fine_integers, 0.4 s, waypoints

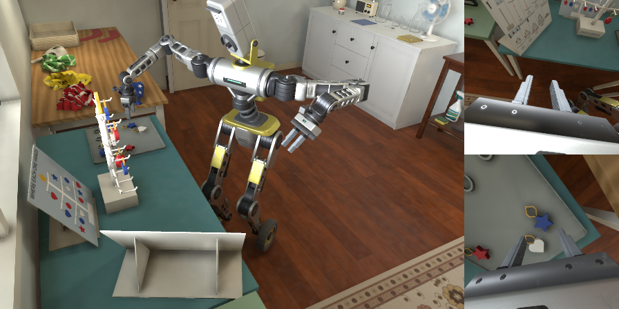R 188 -620 92, 1 -3 -100, -89 -45 0, 63. L 321 364 318, 59 -37 -72, -58 -81 -5, 36. Base. Camera 1339 730 1026, -70 -42 -58, -53 85 2
18754,-62029,9224,26628,-16350,412,6275,32096,36414,31755,26118,-8623,10857,3587,0,0,0

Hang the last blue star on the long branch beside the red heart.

18257,-62140,3994,26567,-16756,-100,6275,32088,36430,31693,26123,-8623,10847,3586,1,2,3
